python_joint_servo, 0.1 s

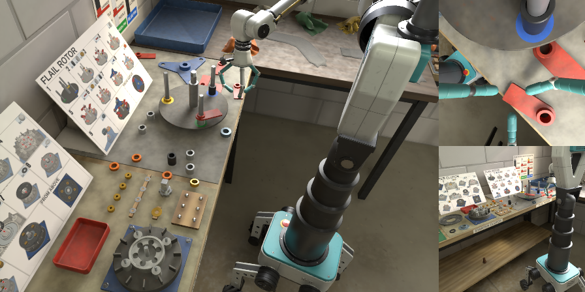R joints 85 65 -111 124 82 -64 122, 426 -249 799, -9 17 -98, 43 -88 -19, 49, tips 0 -31 168, 26 15 167, -27 16 168. Torso joints 373. Base. Camera 110 739 1624, 25 -64 -73, -91 -41 5
arm.servo_j([1.492, 1.140, -1.941, 2.165, 1.432, -1.112, 2.134])
arm.gripper.move(0.049)
arm.move_thumb(0.000, -0.031, 0.168)
arm.move_index(0.026, 0.015, 0.167)
arm.move_middle(-0.027, 0.016, 0.168)
torso.move(0.373)
base.move(0.000, 0.000, 0.000)

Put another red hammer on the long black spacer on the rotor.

arm.servo_j([1.472, 1.133, -1.947, 2.152, 1.413, -1.093, 2.133])
arm.gripper.move(0.048)
arm.move_index(0.027, 0.016, 0.167)
